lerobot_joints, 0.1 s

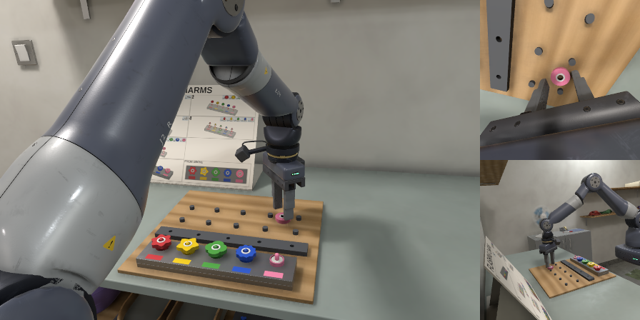R joints 12 57 63 0 59 43, 614 -116 40, 1 0 -100, 82 57 0, 43. Torso joints 498. Base. Camera -50 -216 417, 90 26 -36, 26 -96 -5
{"j1.pos": 11.9, "j2.pos": 56.6, "j3.pos": 63.5, "j4.pos": -0.1, "j5.pos": 59.5, "j6.pos": 43.5, "grip.pos": 39, "t1.pos": 498.1, "forward.pos": 0.0, "left.pos": 0.0, "turn_left.pos": 0.0}

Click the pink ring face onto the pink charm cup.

{"j1.pos": 11.8, "j2.pos": 58.1, "j3.pos": 63.5, "j4.pos": -0.1, "j5.pos": 57.9, "j6.pos": 43.5, "grip.pos": 39, "t1.pos": 498.1, "forward.pos": 0.0, "left.pos": 0.0, "turn_left.pos": 0.0}
